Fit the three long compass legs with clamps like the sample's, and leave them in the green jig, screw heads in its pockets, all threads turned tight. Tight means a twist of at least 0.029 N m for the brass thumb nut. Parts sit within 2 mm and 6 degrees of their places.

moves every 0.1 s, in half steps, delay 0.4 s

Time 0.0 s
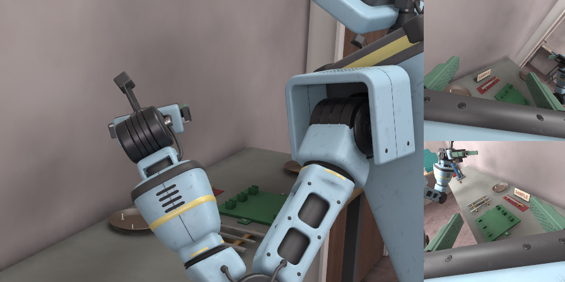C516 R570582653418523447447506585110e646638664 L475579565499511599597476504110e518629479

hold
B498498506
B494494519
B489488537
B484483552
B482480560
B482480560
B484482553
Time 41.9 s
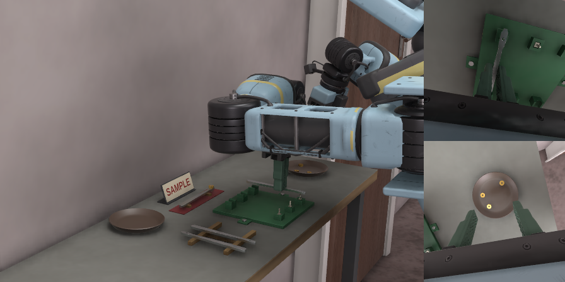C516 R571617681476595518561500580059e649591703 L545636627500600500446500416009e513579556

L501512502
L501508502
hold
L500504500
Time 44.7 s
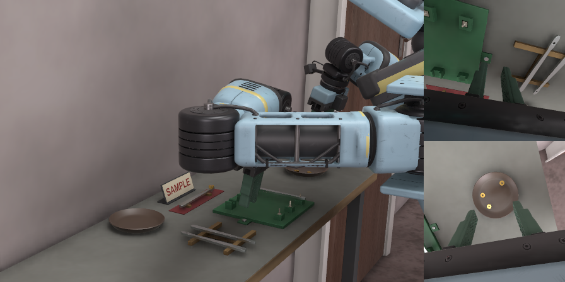C516 R571617681476595518561501580059e649591703 L522631589484598510447501415024e501574511

L496518491
hold
hold
L500500500
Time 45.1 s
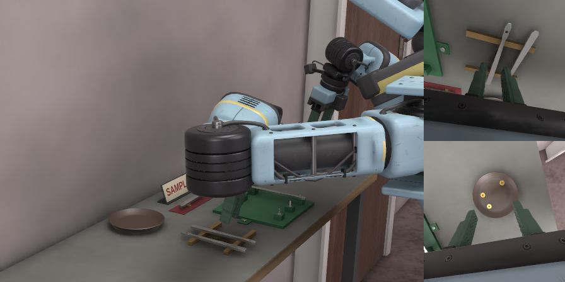C516 R571617681476595518561501580059e649591703 L513633572478596514448501415024e505575489

hold
L500502500500502500500
L503514508500504500500e498500507
L507526512500506500500e496504511
L504530509
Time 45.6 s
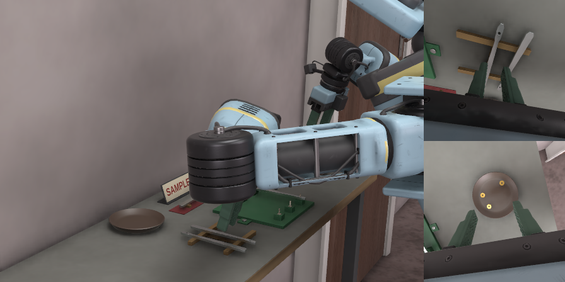C516 R571617681476595518561500580059e649591703 L512635571477596514448500415024e505577487

L502526503500502500500
L503516500
hold
L500500500
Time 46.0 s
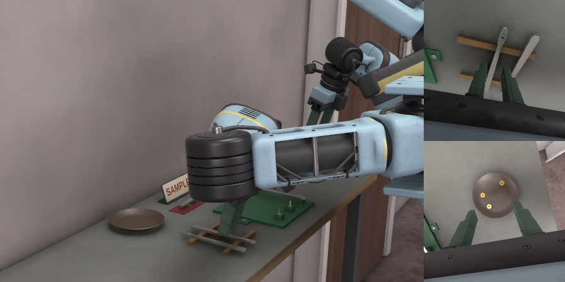C516 R571617681476595518561500580059e649591703 L513639572478596515445500416024e505577489

hold
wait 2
L500500500498500501476
hold
hold
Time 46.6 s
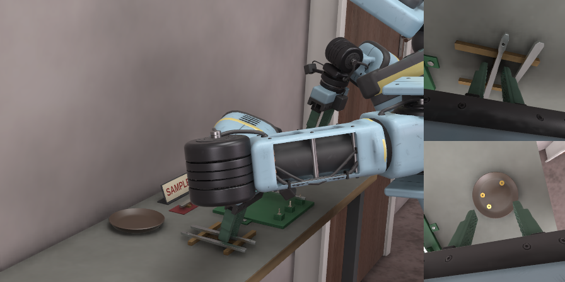C516 R571617681476595518561500580059e649591703 L513642572478596515445500417024e505579489

hold
hold
hold
L500490500
L500480500
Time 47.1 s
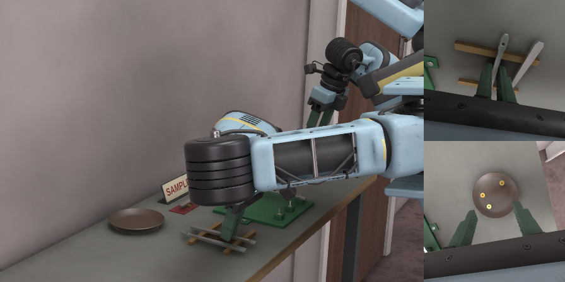C516 R571617681476595518561500580059e649591703 L513642572477596514445499417009e505579490

L501464502
L505456506
L518460534
L534476565
L544488585
L548496589e489496614
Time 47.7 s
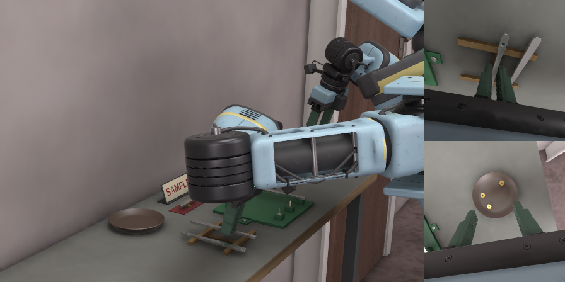C516 R571617681476595518561500580059e649591703 L513637572477596514445500417009e504577490

L552498591e496498614
L551498590e506498614
L552500591
L548500589
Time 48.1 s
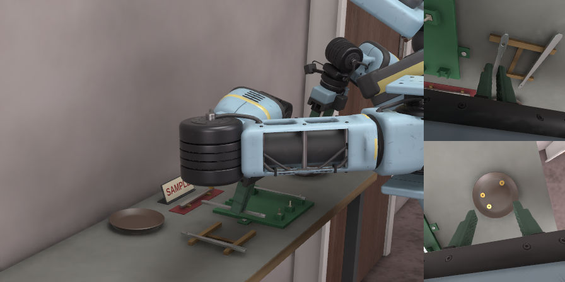C516 R571617681476595518561500579059e649591703 L520631584477596514445499417009e501575505

L541506574
L531514554
L516516528502498499500
L504514509
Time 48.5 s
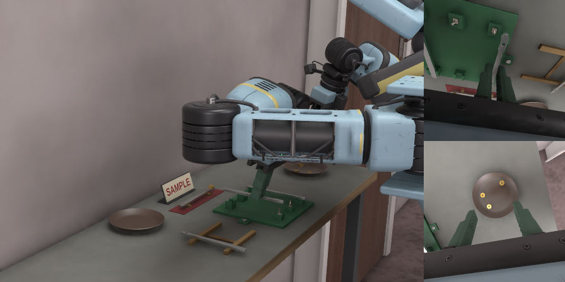C516 R571617681476595518561500580059e649591703 L531631604477596514445499416009e502575530

L500508500500500500500
hold
hold
L500502500
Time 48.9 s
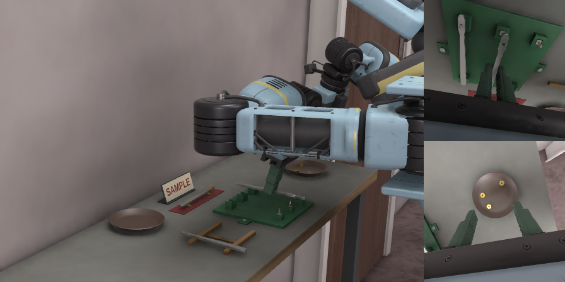C516 R571617681476595518561500580059e649591703 L538633616477596514446499416009e507577543

L502504499
hold
L502502499
hold
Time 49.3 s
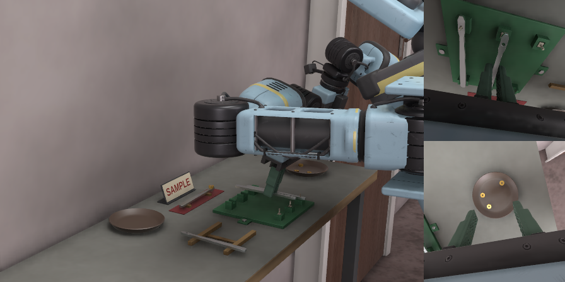C516 R571617681476595518561500580059e649591703 L538634616477596514446499416009e507577544

hold
hold
hold
L500502500
L500504500
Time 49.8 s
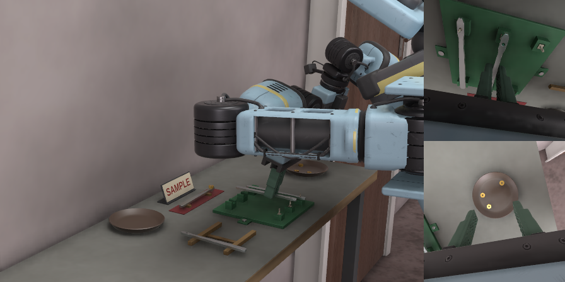C516 R571617681476595518561500580059e649591703 L538635616477596514446499416009e507578544

L500508500
L500510500
L500512500
L500514500
L500514500
hold
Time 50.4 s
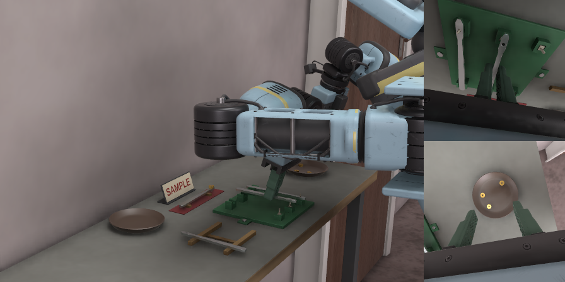C516 R571617681476595518561500580059e649591703 L538636616477596514446499416009e507578544

hold
L500504500500500500515
hold
hold
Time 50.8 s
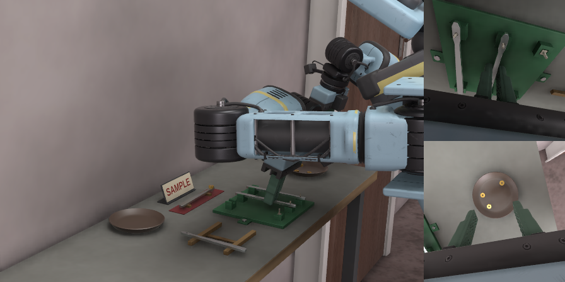C516 R571617681476595518561500580059e649591703 L538639616477596514446499416009e507580544

hold
hold
hold
L500490500
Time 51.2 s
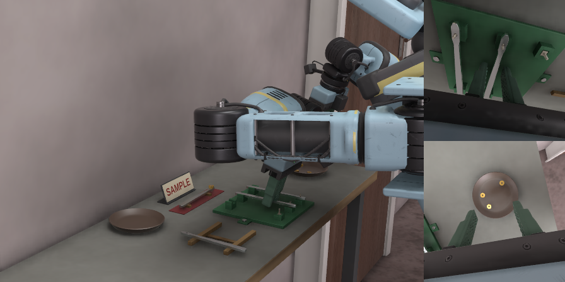C516 R571617681476595518561500580059e649591703 L538639616477596514446499416024e507580544

L500480500
L499464498
L498452491499500498506
L492448466502500499500
L484452436503500500508
L479458416
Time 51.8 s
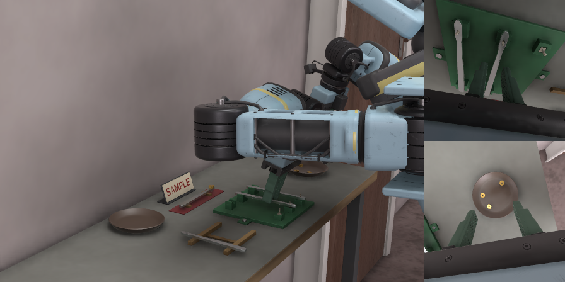C516 R571617681476595518561500580059e649591703 L538636616477596514446499416024e507579544

L477464410502500499507
L477464407502500499500
L476464405503500500507
L476464405
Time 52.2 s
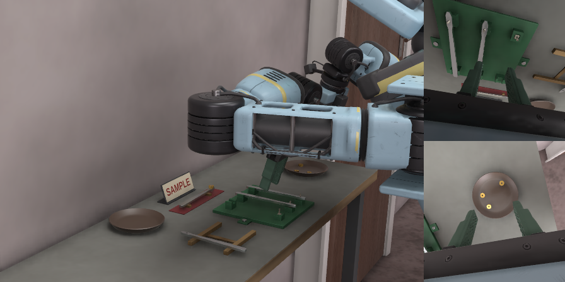C516 R571617681476595518561501580059e649591703 L536626606477596515446500416038e504573536

L477464404502500499507e512478380
L478468411
L480470420500500500500
L486480445500500500500
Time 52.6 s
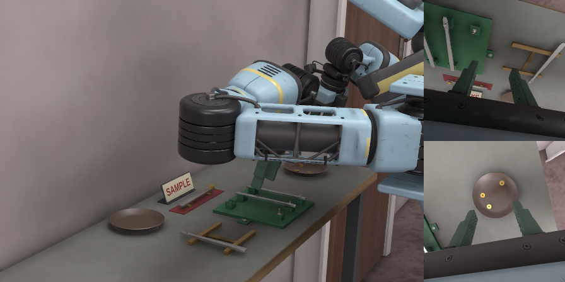C516 R571617681476595518561501580059e649591703 L530618586478596517446503416052e501570514

L493488470
L497496490500500500500
hold
hold
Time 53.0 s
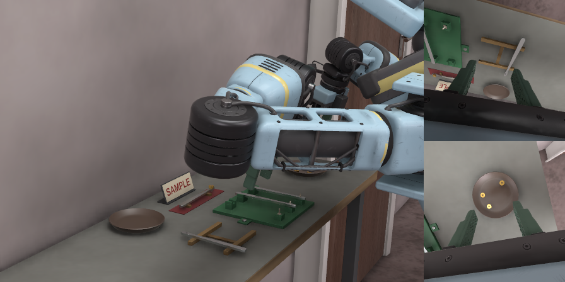C516 R571617681476595518561501580059e649591703 L525611568478596519445504416059e505566489

hold
L497504500502488496500
L493506500505476494497
L488512501507456490500
L486516501509440486497
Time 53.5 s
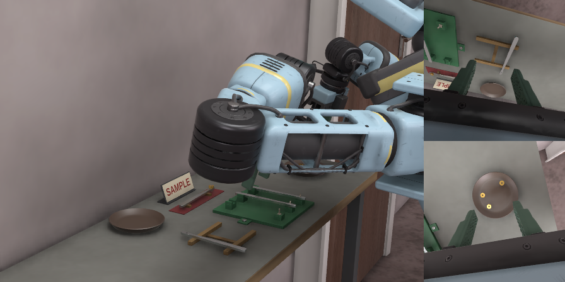C516 R571617681476595518561500580059e649591703 L525610565478596519445504416059e506566484

L483518500510432483500e500506497
L481516502510430483497e500506500
L481516502508428484500e498508504
L483518500508428484497e499510498
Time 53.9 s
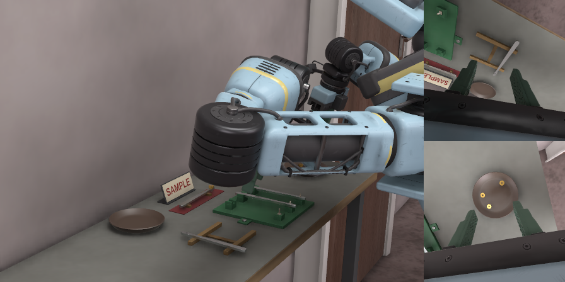C516 R571617681476595518561500580059e649591703 L523612565480596517468510406053e506567484

L483518500509428486500e500510497
L483518500508428487496e500510503
L481518502506428488500e498510504
L481518502506428488497e498510501
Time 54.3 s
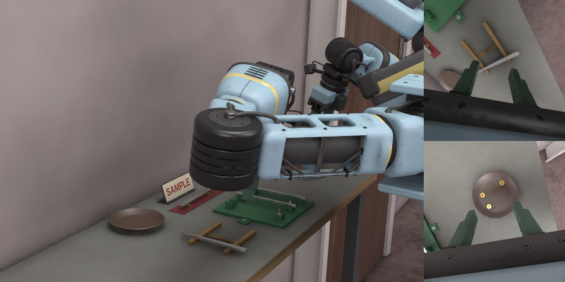C516 R571617681476595518561500580059e649591703 L519615566484598513522517404047e506569484

L484518502505428486500e498510504
L483516500503426488497e498508507
L483516500503428490500
L483518500503428490497
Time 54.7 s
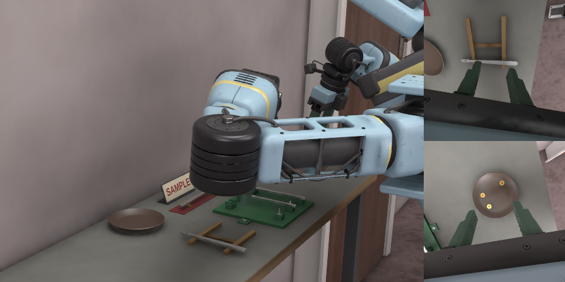C516 R571617681476595518561500580059e649591703 L515619566487599510570516430040e506571484

L481518502503426490500
L481518502503426490496
L481516502501426492500
L483516500498426491497e497502510
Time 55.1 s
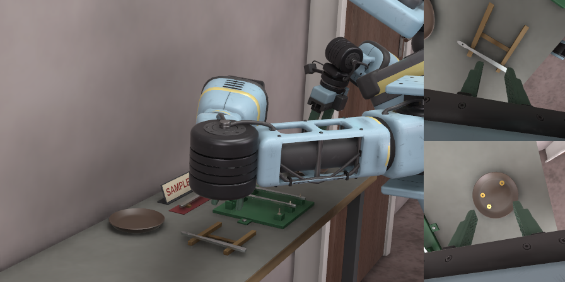C516 R571617681476595518561500580059e649591703 L511623566491599507597510478034e506573485

L484518502498426491500
L482520503498428494500
L483526500499432496500
L486526501498442497500
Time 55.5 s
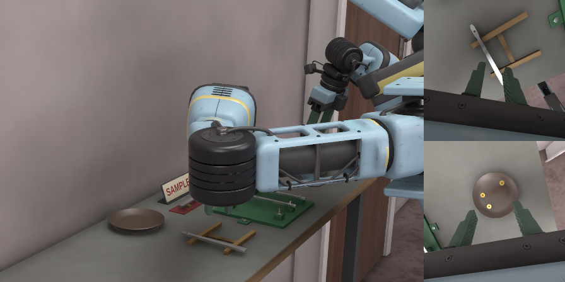C516 R571617681476595518561500580059e649591703 L507627567496600504594503533027e505576487

L492522499498466497500
L497518500499488498497
L500510500
hold
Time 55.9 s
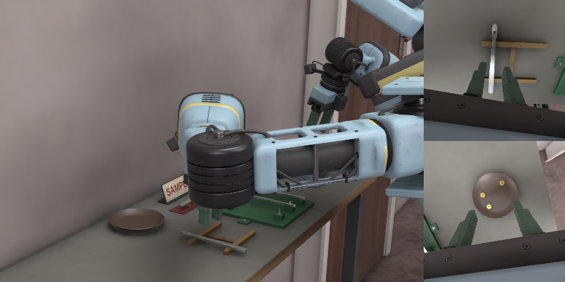C516 R571617681476595518561500580059e649591703 L504632567499600501565500576027e505578488

hold
hold
hold
L500514500
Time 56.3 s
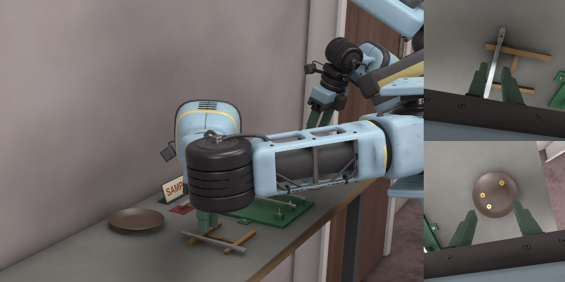C516 R571617681476595518561500580059e649591703 L503635567500600500557500582024e505580489

L502528499
L502532499
L502526499
L500514500
L500504500
hold
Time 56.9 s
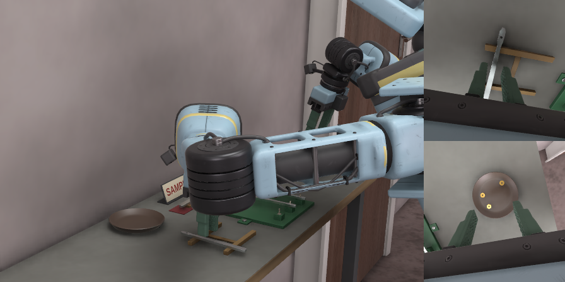C516 R571617681476595518561500580059e649591703 L503638567500600500557500582024e505581489

hold
L500500500500500500476
hold
hold
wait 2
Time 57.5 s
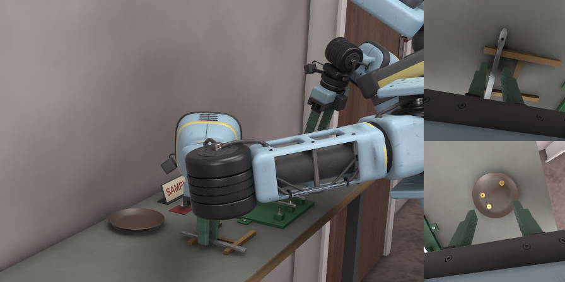C516 R571617681476595518561500580059e649591703 L503641567500600500557500582024e505583489

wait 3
L500490500
L500478500e498482497
L501462502500506500500
L505452506500514500500
